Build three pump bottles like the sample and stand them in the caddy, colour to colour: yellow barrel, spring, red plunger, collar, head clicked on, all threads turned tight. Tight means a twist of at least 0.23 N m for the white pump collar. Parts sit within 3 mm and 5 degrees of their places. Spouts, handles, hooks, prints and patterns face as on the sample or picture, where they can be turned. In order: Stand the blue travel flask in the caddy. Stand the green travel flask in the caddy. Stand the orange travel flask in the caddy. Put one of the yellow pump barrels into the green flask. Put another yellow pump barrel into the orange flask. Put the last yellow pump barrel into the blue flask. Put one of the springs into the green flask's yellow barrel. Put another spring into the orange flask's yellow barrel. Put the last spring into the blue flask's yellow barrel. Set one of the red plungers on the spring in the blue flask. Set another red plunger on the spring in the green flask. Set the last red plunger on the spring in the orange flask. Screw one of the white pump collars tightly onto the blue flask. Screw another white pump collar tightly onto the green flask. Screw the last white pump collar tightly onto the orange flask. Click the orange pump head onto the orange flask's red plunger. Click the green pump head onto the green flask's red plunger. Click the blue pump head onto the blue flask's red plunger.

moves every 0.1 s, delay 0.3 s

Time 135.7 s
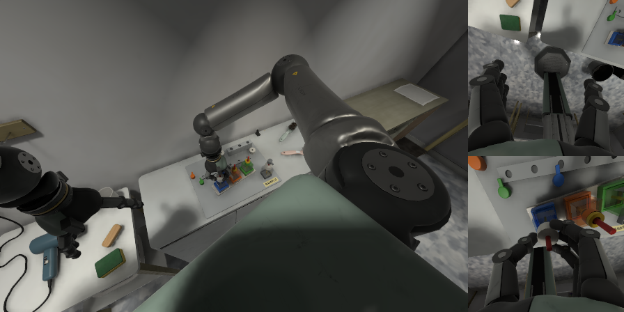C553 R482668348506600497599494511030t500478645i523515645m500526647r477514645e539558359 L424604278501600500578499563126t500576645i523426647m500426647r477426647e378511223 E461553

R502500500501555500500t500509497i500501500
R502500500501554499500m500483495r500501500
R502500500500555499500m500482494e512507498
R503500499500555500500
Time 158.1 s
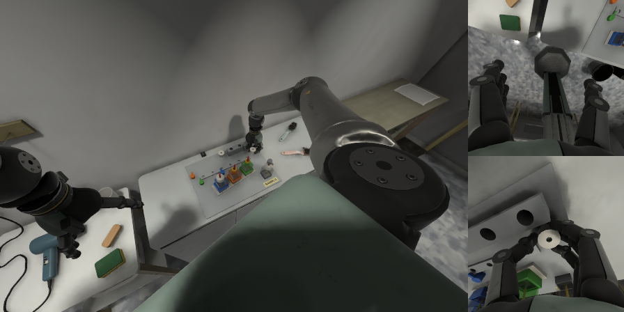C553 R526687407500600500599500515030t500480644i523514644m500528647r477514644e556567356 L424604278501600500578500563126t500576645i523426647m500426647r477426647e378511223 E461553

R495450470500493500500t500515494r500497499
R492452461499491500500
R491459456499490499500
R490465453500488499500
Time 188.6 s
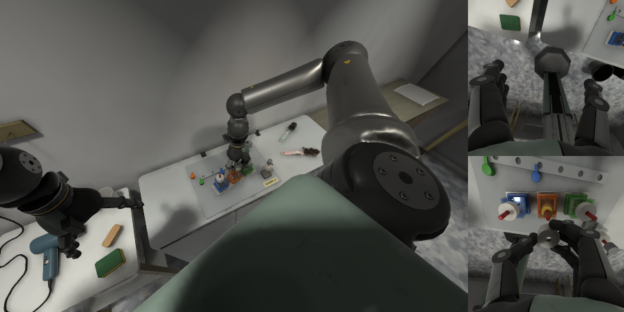C553 R503655355500600500575500566030t500479644i523514644m500527647r477513644e567547356 L424605278501600500578500563126t500576645i523426647m500426647r477426647e378512223 E461553

Rt500512496i500499499m500483496
Rt500509497i500501500m500485496r500502500
Rt500507497i500502500m500486496r500503500
Rt500506498m500487497r500503501
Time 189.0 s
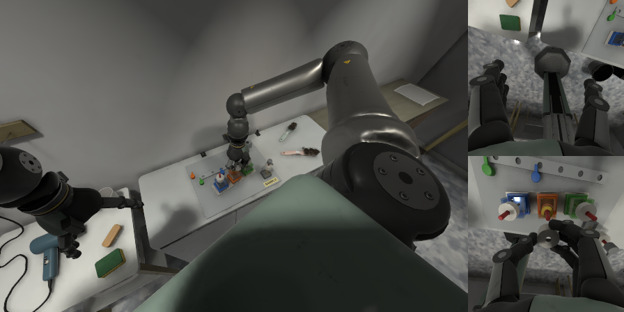C553 R503655355500600500575500566030t500479645i523513644m500527647r477513645e567547356 L424605278501600500578500563126t500576645i523426647m500426647r477426647e378512223 E461553

Rm500486497
Rt500509497m500483495r500499500
Rt500512496i500498500m500481494r500497499
hold
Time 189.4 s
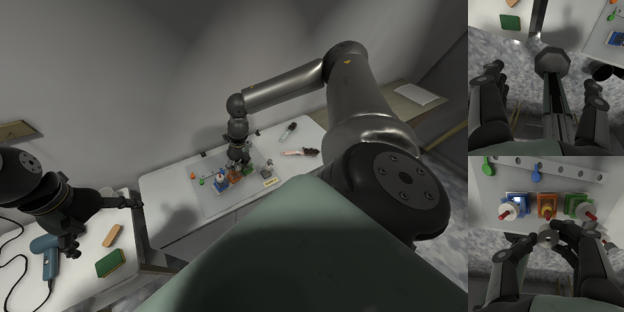C553 R503655355500600500575500566031t500478645i523515644m500527648r477516646e567547356 L424605278501600500578500563126t500576645i523426647m500426647r477426647e378512223 E461553

hold
R499500500
R498500501501500499500
R497500502t500511497m500483495
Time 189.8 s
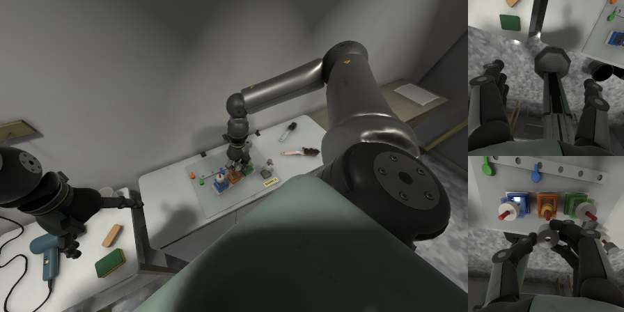C553 R503655355500600500575500566030t500478645i523514644m500526647r477514645e567547356 L424605278501600500578500563126t500576645i523426647m500426647r477426647e378512223 E461553

R497500502501500499500
R498500502502500499500t500510497r500501500
R498500502i500500501m500484495
R498500502t500509497m500485496
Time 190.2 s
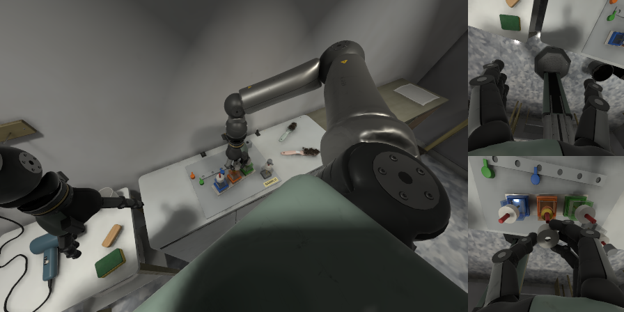C553 R501656356501600501575498566030t500478645i523514644m500526647r477514645e565547357 L424605278501600500578500563126t500576645i523426647m500426647r477426647e378512223 E461553

R498501502501500499500i500501500
R498502502t500508498i500501500
R499503501m500486496
R499503500m500484495
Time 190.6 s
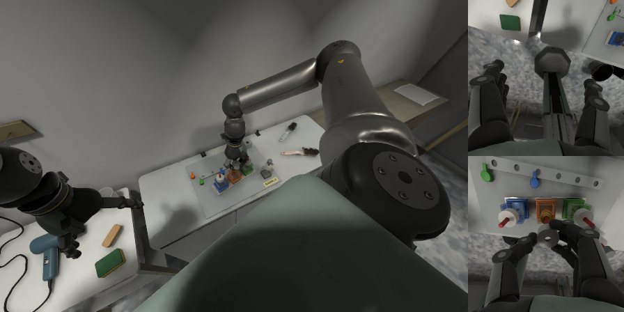C553 R501656358502600503575497566031t500478645i523514645m500526647r477515645e562547357 L424605278501600500578500563126t500576645i523426647m500426647r477426647e378512223 E461553

R499503500
R499503501
R499503501
R499503500m500486496
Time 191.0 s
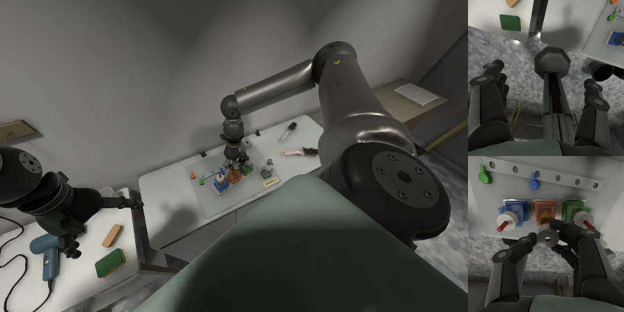C553 R500658359503600503575496566031t500477646i523515645m500526647r477515645e561548357 L424605278501600500578500563126t500576645i523426647m500426647r477426647e378512223 E461553

R499503500
R499504500
R500504499
R501503499
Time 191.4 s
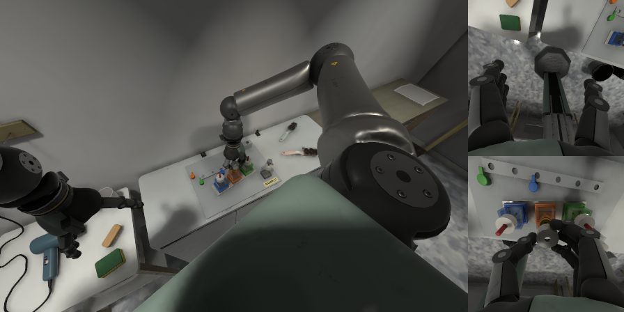C553 R500660359502600503575496566031t500477646i523515645m500526647r477515645e560549358 L424605278501600500578500563126t500576645i523426647m500426647r477426647e378512223 E461553

R500503499
R500503499
R500503499
R500503499
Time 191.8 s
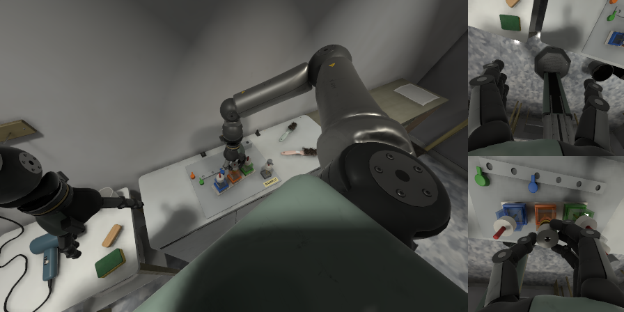C553 R499662359502600503575496566031t500477646i523515645m500526647r477515645e560550358 L424605278501600500578500563126t500576645i523426647m500426647r477426647e378512223 E461553

R500504498
R499505498
R499504499
R500504499
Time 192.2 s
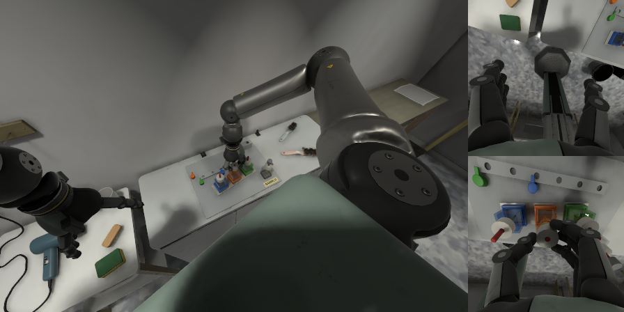C553 R499664359502600503575496566031t500477646i523515645m500526647r477515645e559551358 L424605278501600500578500563126t500576645i523426647m500426647r477426647e378512223 E461553

R500504499
R500504499
R500504499
R500504498
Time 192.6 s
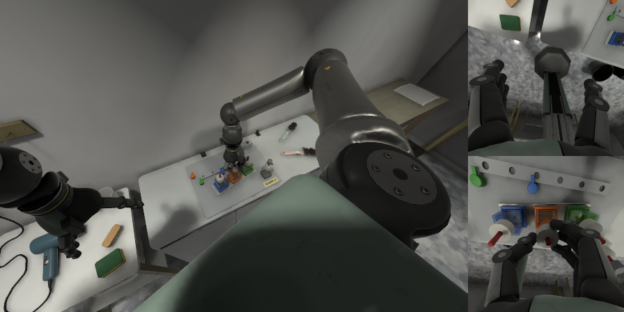C553 R499666360502600503575496566031t500477646i523515645m500526647r477515645e558552358 L424605278501600500578500563126t500576645i523426647m500426647r477426647e378512223 E461553

R500504499
R500504499
R500499499
hold
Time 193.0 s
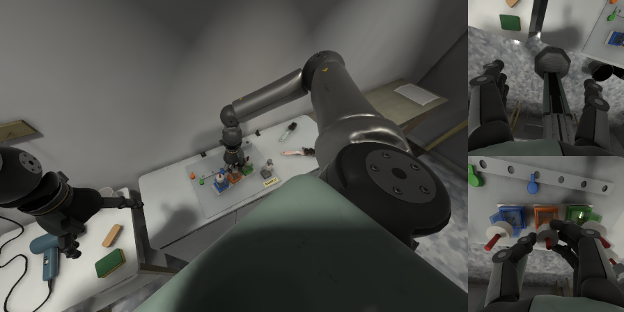C553 R499668360502600503575496566031t500477646i523515645m500526647r477515645e557553358 L424605278501600500578500563126t500576645i523426647m500426647r477426647e378512223 E461553

hold
hold
hold
hold
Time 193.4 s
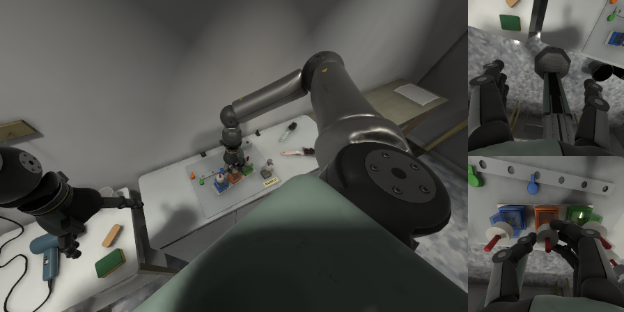C553 R499668359502600503575496566031t500477646i523515645m500526647r477515645e557553358 L424605278501600500578500563126t500576645i523426647m500426647r477426647e378512223 E461553

R501499499500502500500
R501499500500515500500
R500499500500530500500
R499499500501544500500
R500499500501552499500
R500499500500555499500e498506500
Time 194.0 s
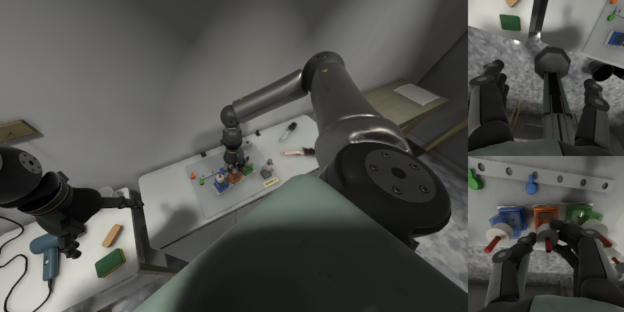C553 R499668360503600502584497554031t500477646i523515645m500526647r477515645e558554358 L424605278501600500578500563126t500576645i523426647m500426647r477426647e378512223 E461553

R500499500500556500500
R501499500501556499500
R502499500501557499500
R502499500501557499500e503504499
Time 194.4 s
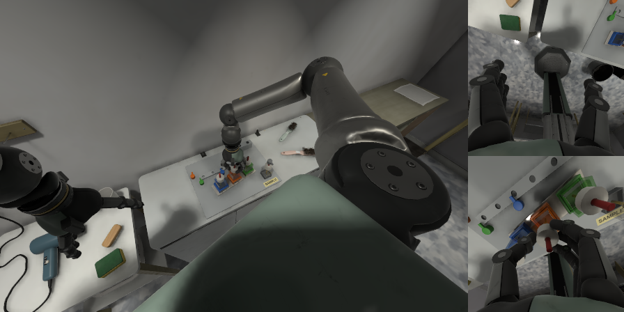C553 R499668360503600500598497480031t500477646i523515645m500526647r477515645e559557358 L424604278501600500578500563126t500576645i523426647m500426647r477426647e378511223 E461553

R502500500500556500500
R501500499500556500500
R502499498500557499500
R502499498500557499500
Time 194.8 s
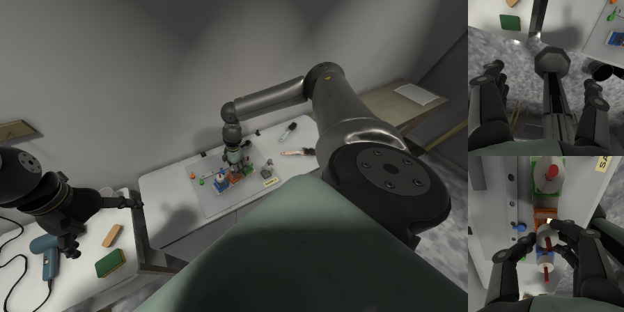C553 R499668361503600498551497414031t500477646i523515645m500526647r477515645e562560357 L424604278501600500578500563126t500576645i523426647m500426647r477426647e378511223 E461553

R501499498500557500500e505504498
R501499498500556500500
R501499498500555500500
R501499497500556500500
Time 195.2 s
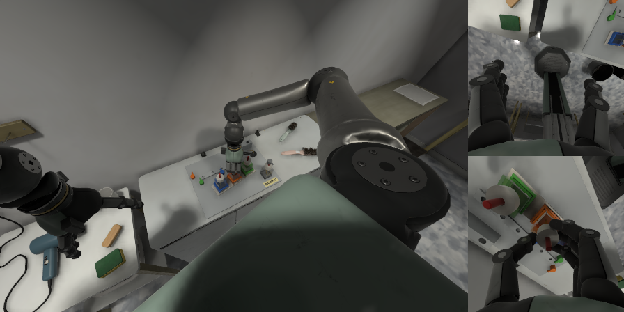C553 R500669361500600496468496405031t500477646i523515645m500526647r477515645e565563355 L424604278501600500578500563126t500576645i523426647m500426647r477426647e378511223 E461553

R501499497500556499500
R501499497500556499500e502503499
R500499497501556500500
R499498497501557500500
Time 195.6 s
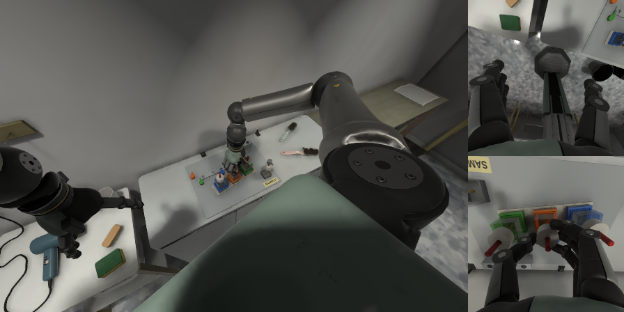C553 R500669360497600498405497470031t500477646i523515645m500526647r477515645e568565354 L424605278501600500578500563126t500576645i523426647m500426647r477426647e378512223 E461553

R500499497500556500500t500506498m500489497
R499499497500557500500t500502499m500496499e497504500
R499499497500556499500t500499500m500501500
R498499498501548499500i500501500r500501500
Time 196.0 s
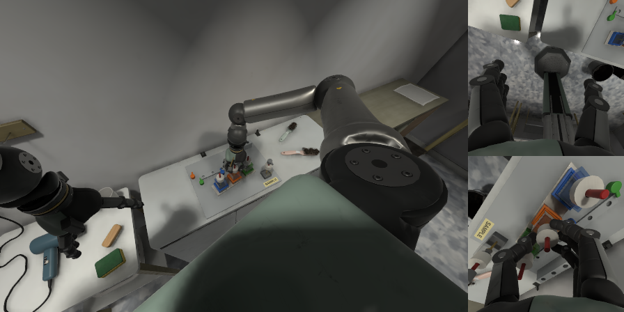C553 R501669360496600501409497541031t500477646i523515645m500526647r477515645e570567353 L424604278501600500578500563126t500576645i523426647m500426647r477426647e378511223 E461553

R499500498501539500500t500499500i500502500m500501500r500502500
R500499498500521500500t500499500m500501500
R501499498500505500500t500497500i500504500m500503500r500504500
R500499499500486500500t500493500i500509501m500506500r500509501
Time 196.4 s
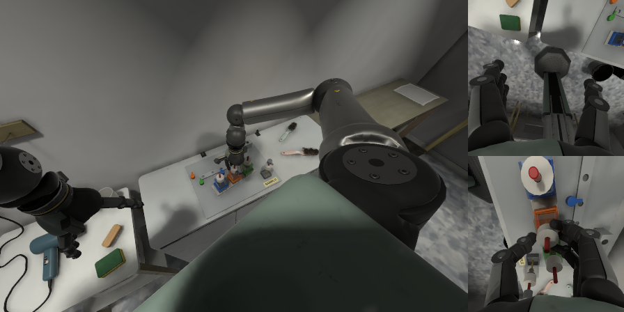C553 R500669359498600503462496592034t500476646i523515645m500528647r477515645e569569353 L424605278501600500578500563126t500576645i523426647m500426647r477426647e378512223 E461553

R501499499500469500500t500491499i500513501m500508499r500513501
R501499500500455500500t500493499m500506499r500511501e500492502
R501499500500446501500t500496499i500508501m500502500r500508501
R501498501500442501500t500499500m500499500
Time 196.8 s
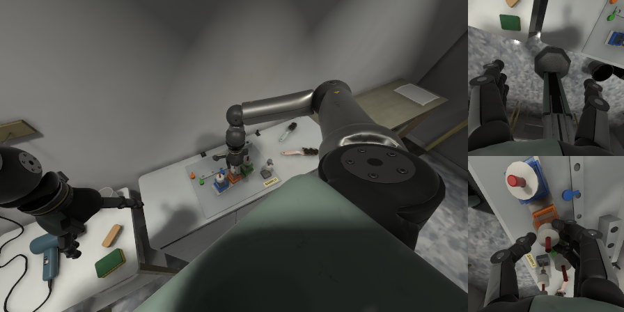C553 R500669359498600503459497591042t500472646i523521646m500531647r477521645e569569353 L424605278501600500578500563126t500576645i523426647m500426647r477426647e378512223 E461553

R502499500500442500500m500498500
R500499501500442500500m500497500
R499499500499443500500m500497500e493496503
R499499500500441500500m500497500
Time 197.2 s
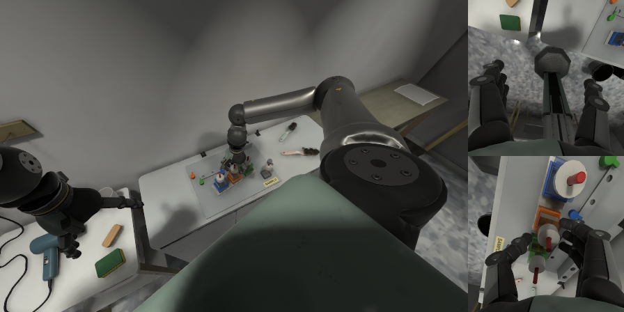C553 R501669360496600500403496523050t500467645i523530647m500535647r477530646e570566354 L424605278501600500578500563126t500576645i523426647m500426647r477426647e378512223 E461553

R499499501500441501500e491493504
R500499500500441500500
R499498500500442500500
R498499499500441500500
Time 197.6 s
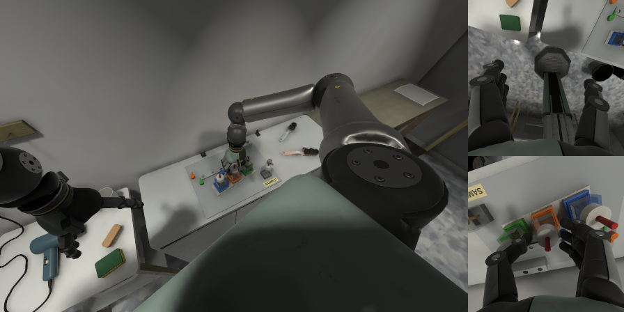C553 R500669360497600498414496450047t500467645i523531647m500532647r477530646e567564355 L424605278501600500578500563126t500576645i523426647m500426647r477426647e378512223 E461553

R499499499500442500500
R498499499500442500500e488492504
R498499498499441500500
R498499498500441501500
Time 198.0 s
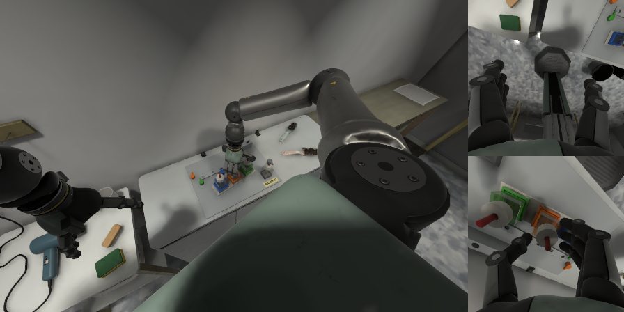C553 R500669361501600497493497400046t500467645i523531647m500531647r477530646e564562356 L424604278501600500578500563126t500576645i523426647m500426647r477426647e378511223 E461553

R499499498500441501500
R499499497500442500500e489492503
R500499497500442500500
R500499498500442500500
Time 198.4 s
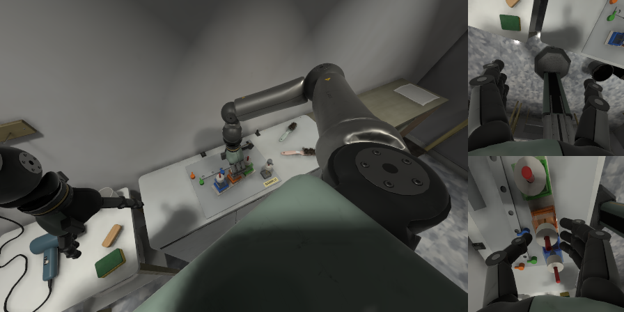C553 R499669361502600498564497423046t500467645i523531647m500531647r477530646e560559357 L424605278501600500578500563126t500576645i523426647m500426647r477426647e378512223 E461553

R500499497500442500500
R500499496499441500500
R501499497499442501500t500502500i500498500m500498500r500499500e497491501
R501499498500442501500t500506500i500495500m500495500r500495500
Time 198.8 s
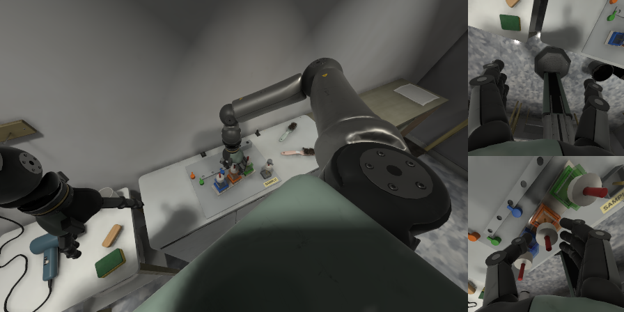C553 R499669360504600501599496510046t500467645i523531647m500531647r477530646e558556358 L424605278501600500578500563126t500576645i523426647m500426647r477426647e378512223 E461553

R502499498500443501500t500509500i500491500m500491500r500492500
R502499498500451500500t500511500i500490500m500489500r500489500
R502499498500461500500t500506498i500497499m500497499r500498499
R500499498500477500500t500512496i500495498m500494498r500495499
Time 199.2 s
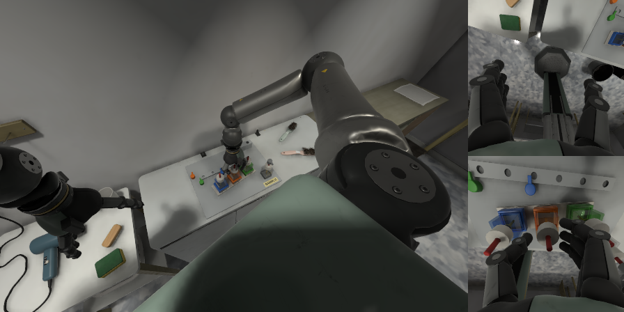C553 R499669359501600503556497583039t500471645i523527647m500528647r477527646e558553358 L424605278501600500578500563126t500576645i523426647m500426647r477426647e378511223 E461553

Rt500518492i500493497m500490496r500493497
R500499499500499500500t500518493i500492498m500488497r500492498
Rt500517494i500490498m500484496r500492498
Ri500489497
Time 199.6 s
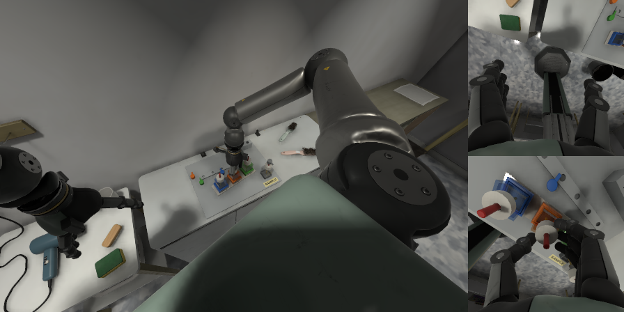C553 R500669359500600504522496597030t500478644i523521646m500525646r477522646e558552358 L424604278501600500578500563126t500576645i523426647m500426647r477426647e378511223 E461553

Rt500512496i500491497m500484496r500499500
R500499499500503500500t500509497i500493498m500486497r500502501
R499499499500516500500t500510497
R498499499500531500500e495502501
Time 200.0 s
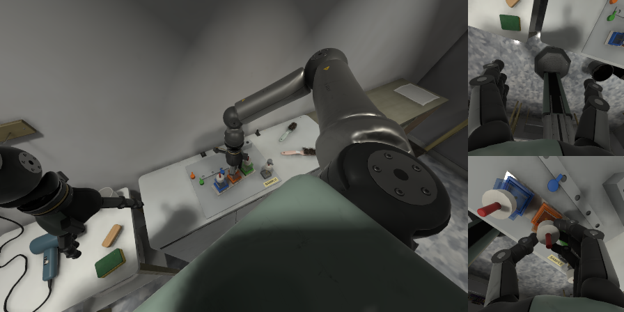C553 R500669359500600504522496597028t500480643i523521646m500526647r477513644e559552358 L424605278501600500578500563126t500576645i523426647m500426647r477426647e378511223 E461553

R498499499500545500500
R499499500501554500500
R500499500501557499500t500513495i500492497m500486496r500499499
R499499501501558500500t500515494i500491497m500485495r500498499
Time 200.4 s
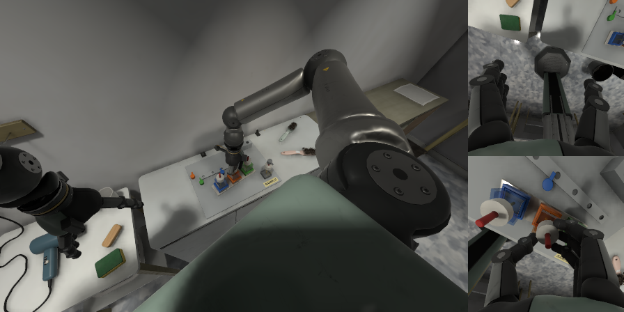C553 R499669359501600503553497585029t500479644i523520646m500525647r477515645e558553358 L424604278501600500578500563126t500576645i523426647m500426647r477426647e378511223 E461553

R499499501501559500500t500517493i500490497m500484495r500497499e498506500
R501499501500558500500
R500499501500558500500t500517494i500489497m500483495r500498500
R502500500500557499500
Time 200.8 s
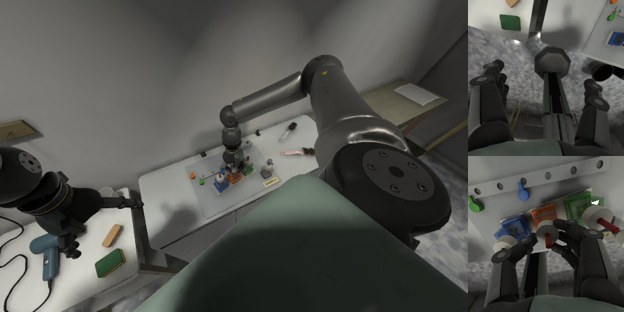C553 R499669360503600501600497506028t500479644i523520646m500525647r477514644e558556358 L424604278501600500578500563126t500576645i523426647m500426647r477426647e378511223 E461553

R502499500501559499500
R502499500501559499500e503505499
R502500499500558499500
R502499499500557500500
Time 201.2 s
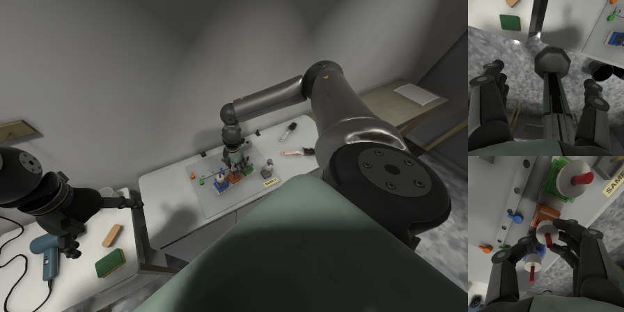C553 R499669360503600498576496436028t500479644i523520646m500525647r477512644e561560357 L424605278501600500578499563126t500576645i523426647m500426647r477426647e378512223 E461553

R502499498500558500500
R502499498500558499500e505504498
R502500498500559499500
R502500497500558499500
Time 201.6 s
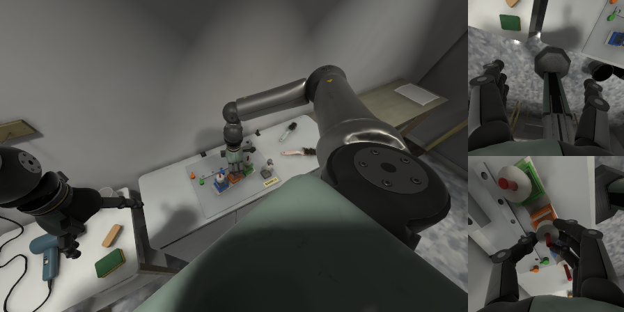C553 R500669361500600497489497401028t500479644i523520646m500525647r477512644e565562356 L424604278501600500578500563126t500576645i523426647m500426647r477426647e378511223 E461553

R502500497500558500500
R501499497500558500500e505504498
R500499496500558500500
R500499496500558499500
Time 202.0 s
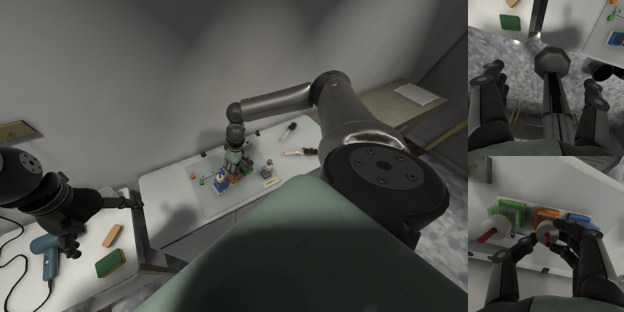C553 R500669361498600497423497436028t500479644i523520646m500525647r477512644e568565354 L424605278501600500578500563126t500576645i523426647m500426647r477426647e378512223 E461553

R500499497500558499500
R499500497500558500500t500513496i500491497m500487497e499505499
R499500497501559500500t500504499i500497499m500495499
R499500497501558500500t500499500i500501500m500501500
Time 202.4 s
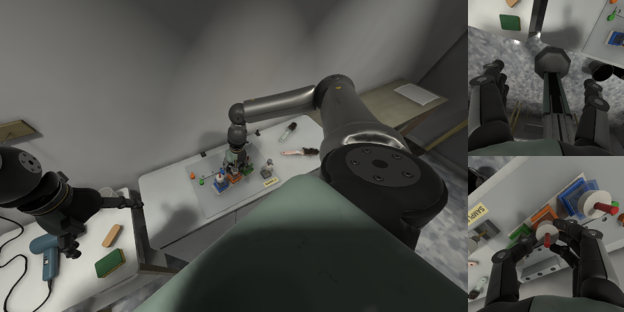C553 R501669360497600500404497527028t500479644i523520646m500525647r477512644e569567354 L424604278501600500578500563126t500576645i523426647m500426647r477426647e378511223 E461553

R498499497500550500500r500501500
R498499498500540500500t500499500i500501500m500501500r500502500e494503501
R499499499500522500500i500501500
R500499499500505500500t500497500i500503500m500503500r500504501
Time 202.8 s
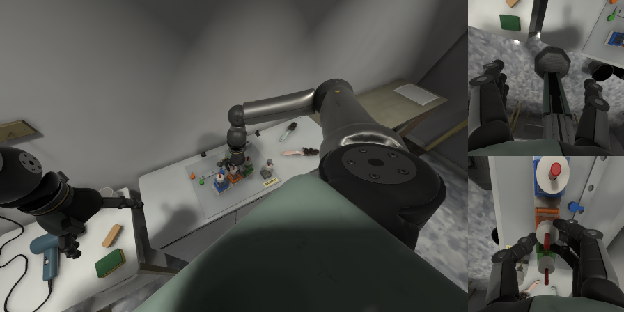C553 R500670359498600503448496586031t500478644i523521646m500527647r477512644e569570353 L424605278501600500578500563126t500576645i523426647m500426647r477426647e378512223 E461553

R501499499500486500500t500492500i500508500m500507500r500511502
R501499499500469500500t500489500i500509500m500508500r500515502
R501499500500455500500t500492500m500505500r500513502
R501499500500445500500t500496500m500501500r500509501e499494502
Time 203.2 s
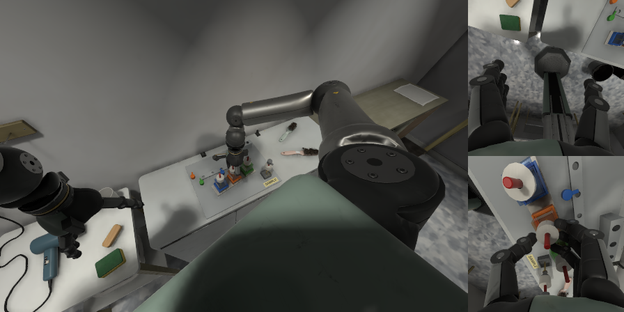C553 R500670359498600503465497594037t500475645i523524647m500530647r477516645e569569353 L424605278501600500578500563126t500576645i523426647m500426647r477426647e378512223 E461553

R501499500500443501500i500501500m500498500
R501499500500441501500r500503500
R501499501500442500500m500497499
R500499501500441500500e491493504
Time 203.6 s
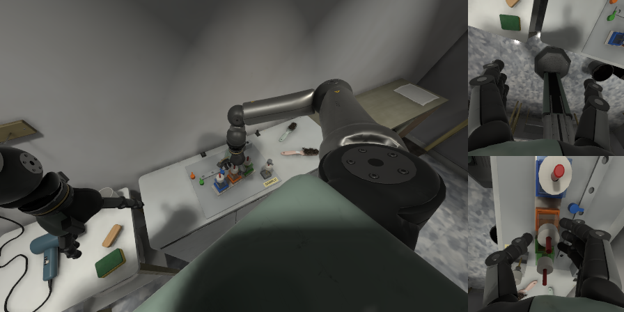C553 R500670360497600501416497553049t500468645i523531647m500534647r477529646e569567353 L424605278501600500578500563126t500576645i523426647m500426647r477426647e378512223 E461553

R500499500500442500500m500499500
R499499501500441500500
R499499500499442500500
R498498500499442500500
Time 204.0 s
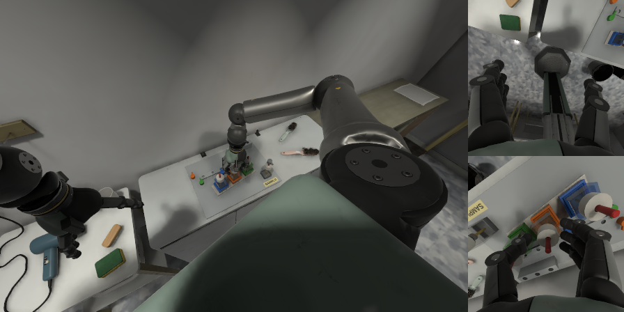C553 R500670360497600498405496470046t500468645i523531647m500531646r477531646e568565354 L424605278501600500578500563126t500576645i523426647m500426647r477426647e378512223 E461553

R499499499500441501500e489494504
R499499499500442501500
R498499498500441500500
R498499498500441500500
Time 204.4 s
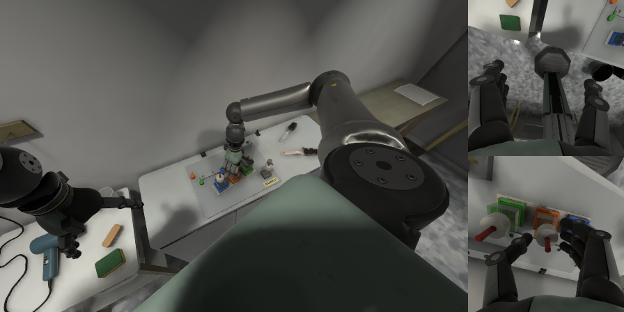C553 R500670361499600496461496408046t500468645i523531647m500531647r477531646e565563356 L424605278501600500578500563126t500576645i523426647m500426647r477426647e378512223 E461553

R498499498500442501500e490493503
R499499498500441501500
R499499498500443500500
R500499497500442500500e492494502
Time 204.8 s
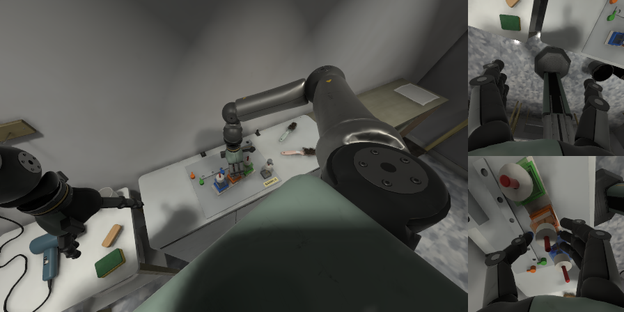C553 R499669361502600497556496417046t500468645i523531647m500531647r477531646e561560357 L424604278501600500578500563126t500576645i523426647m500426647r477426647e378511223 E461553

R500499497500442500500
R500499497500442501500
R500499497500442501500e495492501
R501499497500442500500t500501500i500498500m500498500r500499500
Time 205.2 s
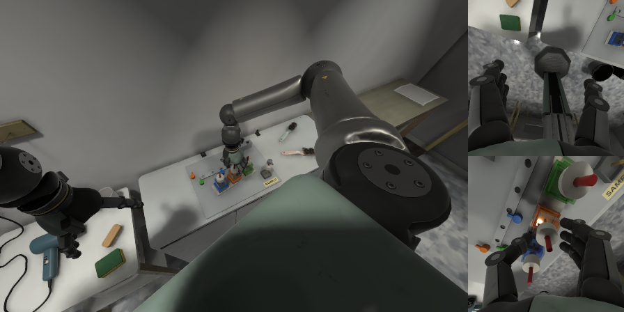C553 R499670360504600500597496478046t500468645i523531647m500531647r477531646e558558358 L424605278501600500578500563126t500576645i523426647m500426647r477426647e378512223 E461553

R501499498500442500500t500505500i500495500m500494500r500495500
R502499497499444500500t500508500i500491500m500491500r500492500
R502499498499450500500t500511500i500490500m500489500r500489500e499492501
R502499498500460501500t500505499i500497499m500497499r500498500
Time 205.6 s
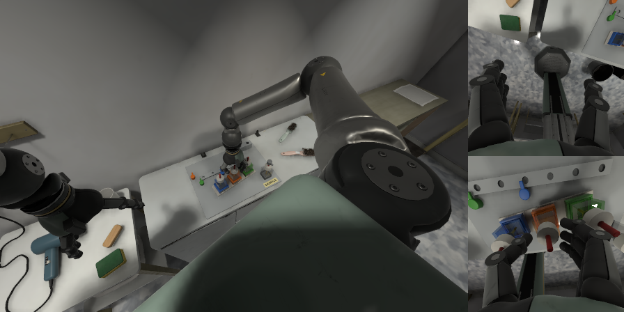C553 R499671360502600503580496560045t500468645i523530647m500531647r477531646e557556358 L424606278501600500578499563126t500576645i523426647m500426647r477426647e377512223 E461553

R501499499500477501500t500511497i500495498m500494498r500496499
R500498499500492500500t500517493i500493497m500489496r500494497
Rt500518493i500492497m500487496r500492497
Rt500517494i500492498m500484496r500492498
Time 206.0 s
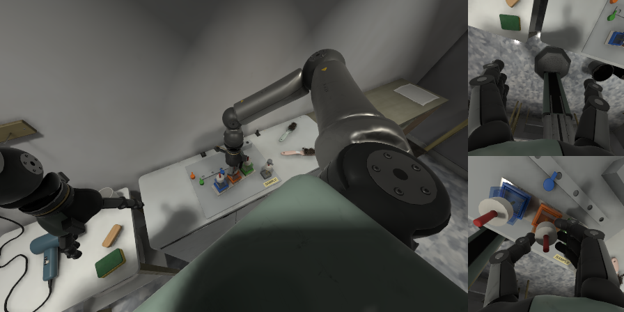C553 R500670359500600504525497597033t500475645i523522646m500525647r477523646e558552358 L424605278501600500578500563126t500576645i523426647m500426647r477426647e378512223 E461553

R500499498m500481495
Ri500493499
R500499498500503500500t500519492i500491497m500477493r500496499
R500499499500514500500t500525488i500487496m500474491r500493498
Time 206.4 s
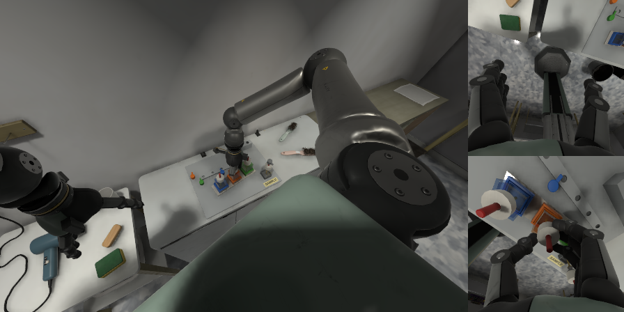C553 R500670359500600504522496597030t500480643i523518645m500527647r477514643e558552358 L424605278501600500578500563126t500576645i523426647m500426647r477426647e378512223 E461553

R499499499500528500500t500526488m500473491
R499500499500541500500t500527487i500486495r500494498
R499501500500548500500t500522491i500489497m500474492r500499500
R500501500500552499500t500519492i500490497m500475492r500502501e497507500
